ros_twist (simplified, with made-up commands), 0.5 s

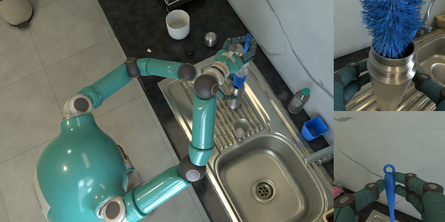R 728 30 547, 88 43 -22, 44 -90 0, 9, tips 0 -13 144, 12 13 146, -12 14 146. L 729 36 158, 72 -51 -48, -58 -81 -1, 58, tips 0 40 145, 12 -35 146, -12 -35 146. Camera 312 -442 1519, 7 36 -93, 90 -43 -10

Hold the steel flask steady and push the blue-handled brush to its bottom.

right_twist: {linear: {x: -0.001, y: -0.001, z: -0.017}, angular: {x: 0.00, y: 0.00, z: 0.00}}
right_gripper: {position: 0.000}
right_thumb: {thumb_x: 0.000, thumb_y: 0.000, thumb_z: 0.000}
right_index: {index_x: 0.000, index_y: 0.000, index_z: 0.000}
right_middle: {middle_x: 0.000, middle_y: 0.000, middle_z: 0.000}
left_twist: {linear: {x: 0.000, y: 0.000, z: 0.000}, angular: {x: 0.00, y: 0.00, z: 0.00}}
left_gripper: {position: 0.043}
left_thumb: {thumb_x: 0.000, thumb_y: 0.000, thumb_z: 0.000}
left_index: {index_x: 0.000, index_y: 0.000, index_z: 0.000}
left_middle: {middle_x: 0.000, middle_y: 0.000, middle_z: 0.000}
